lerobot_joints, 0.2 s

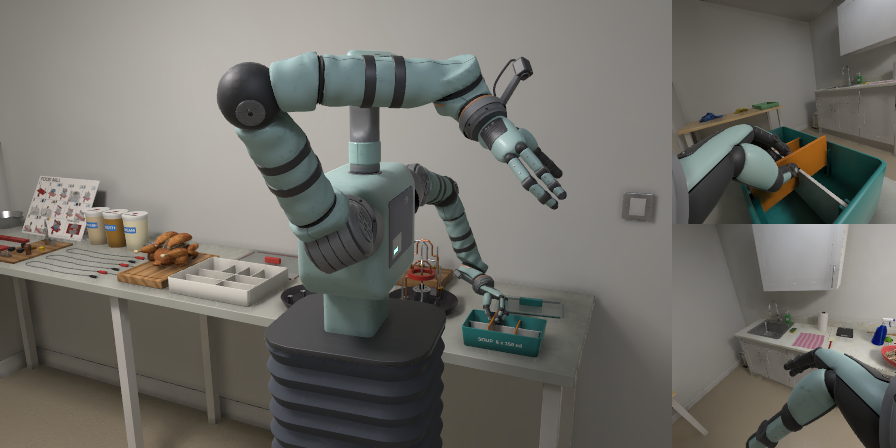R joints 27 145 3 125 -104 84 -57, 362 -364 1489, 74 10 -67, 3 -99 -12, 81, tips 13 -10 103, 18 89 104, 3 90 105. L joints 11 82 -83 67 -130 -81 -90, 210 474 936, -1 -68 -73, -91 32 -28, 0, tips 17 -38 102, 21 -53 105, 4 -46 101. Torso joints 434. Base. Camera 371 -1159 1633, -35 90 -25, 94 35 -2
{"right_j1.pos": 26.6, "right_j2.pos": 145.5, "right_j3.pos": 3.1, "right_j4.pos": 124.5, "right_j5.pos": -103.8, "right_j6.pos": 84.3, "right_j7.pos": -57.2, "right_grip.pos": 100, "right_thumb_x.pos": 12.6, "right_thumb_y.pos": -10.3, "right_thumb_z.pos": 103.3, "right_index_x.pos": 17.8, "right_index_y.pos": 89.0, "right_index_z.pos": 104.3, "right_middle_x.pos": 3.4, "right_middle_y.pos": 89.6, "right_middle_z.pos": 105.3, "left_j1.pos": 10.9, "left_j2.pos": 81.9, "left_j3.pos": -83.2, "left_j4.pos": 67.1, "left_j5.pos": -130.0, "left_j6.pos": -81.3, "left_j7.pos": -89.9, "left_grip.pos": 0, "left_thumb_x.pos": 17.0, "left_thumb_y.pos": -38.3, "left_thumb_z.pos": 101.9, "left_index_x.pos": 20.8, "left_index_y.pos": -53.2, "left_index_z.pos": 104.7, "left_middle_x.pos": 4.4, "left_middle_y.pos": -46.0, "left_middle_z.pos": 101.2, "t1.pos": 433.9, "forward.pos": 0.0, "left.pos": 0.0, "turn_left.pos": 0.0}

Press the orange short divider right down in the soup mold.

{"right_j1.pos": 26.7, "right_j2.pos": 145.5, "right_j3.pos": 3.0, "right_j4.pos": 124.6, "right_j5.pos": -103.8, "right_j6.pos": 84.3, "right_j7.pos": -57.2, "right_grip.pos": 100, "right_thumb_x.pos": 12.6, "right_thumb_y.pos": -10.3, "right_thumb_z.pos": 103.3, "right_index_x.pos": 17.8, "right_index_y.pos": 89.0, "right_index_z.pos": 104.3, "right_middle_x.pos": 3.4, "right_middle_y.pos": 89.6, "right_middle_z.pos": 105.3, "left_j1.pos": 11.0, "left_j2.pos": 85.8, "left_j3.pos": -82.9, "left_j4.pos": 71.7, "left_j5.pos": -130.1, "left_j6.pos": -80.1, "left_j7.pos": -90.2, "left_grip.pos": 0, "left_thumb_x.pos": 16.0, "left_thumb_y.pos": -49.3, "left_thumb_z.pos": 96.7, "left_index_x.pos": 19.7, "left_index_y.pos": -50.7, "left_index_z.pos": 104.5, "left_middle_x.pos": 3.9, "left_middle_y.pos": -40.3, "left_middle_z.pos": 98.0, "t1.pos": 434.0, "forward.pos": -0.1, "left.pos": 0.0, "turn_left.pos": 0.0}
